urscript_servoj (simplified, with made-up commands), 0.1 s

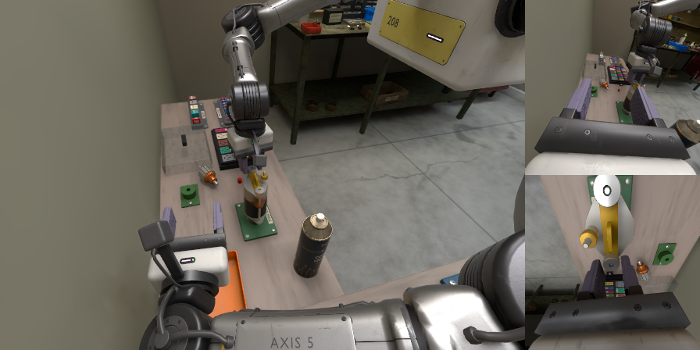R joints 65 18 -94 100 64 -83 -14, 430 -5 167, 0 0 -100, 99 14 0, 28. L joints 56 41 -76 61 -14 78 -110, 571 210 268, -12 -99 0, -99 12 0, 62. Torso joints 521. Base. Camera 542 468 591, -21 -69 -69, -96 27 3
right: servoj([1.1312, 0.3211, -1.6343, 1.7533, 1.1204, -1.4540, -0.2441])
right: rq_move(179)
left: servoj([0.9831, 0.7119, -1.3237, 1.0577, -0.2421, 1.3600, -1.9163])
left: rq_move(87)
set_torso([0.521])
set_base([0.000, 0.000, 0.0000])

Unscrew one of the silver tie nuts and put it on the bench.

right: servoj([1.0608, 0.3238, -1.5548, 1.7697, 1.0660, -1.5220, 0.2455])
